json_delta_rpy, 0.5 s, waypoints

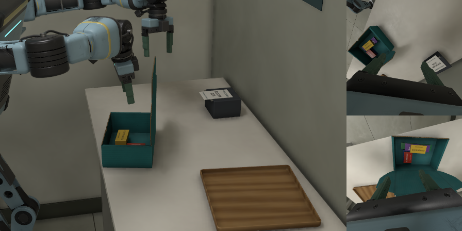R 503 -82 244, 12 9 -99, -28 96 5, 76. L 576 247 269, 2 -15 -99, 73 67 -8, 95. Base. Camera 696 -1654 937, -3 90 -44, 100 4 1

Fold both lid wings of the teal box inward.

{"right": {"position": {"x": 55.7, "y": -79.5, "z": 40.8}, "rotation": {"roll": 1.1, "pitch": -3.6, "yaw": 44.6}, "grip": 0.61}, "left": {"position": {"x": 4.0, "y": -60.3, "z": -15.4}, "rotation": {"roll": -2.2, "pitch": -6.5, "yaw": -37.9}, "grip": 0.78}, "base": {"forward": 0.0, "left": -0.1, "turn_left": 0.0}}
